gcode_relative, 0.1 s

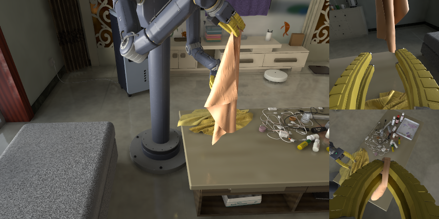R 681 -93 1198, 13 75 -64, 98 -18 0, 0. L 487 84 802, 78 -61 -14, -61 -79 0, 45. Camera 1270 -849 1455, -68 48 -56, 58 82 -1

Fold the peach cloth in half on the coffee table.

T2 G91 G1 X0.0 Y0.0 Z0.0 A0.0 B0.0 C0.0 S43.9
